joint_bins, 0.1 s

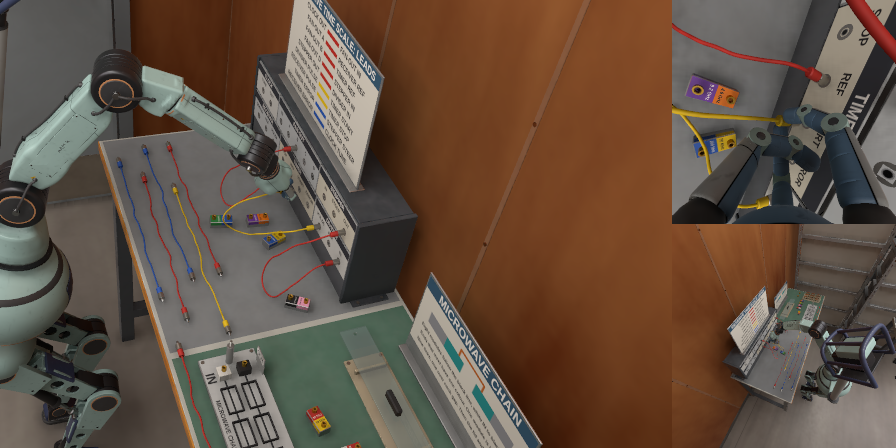R joints 13 20 96 46 38 -42, 590 -25 103, 45 32 -83, 89 -12 44, 17, tips 0 28 102, 11 1 143, -10 1 142. Torso joints 218. Base. Camera -18 -1400 1418, 36 64 -68, 92 -36 16

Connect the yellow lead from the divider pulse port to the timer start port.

128 128 127 128 128 128 4 128 128 128 128 128 128 128 128 128 128 128 128 128
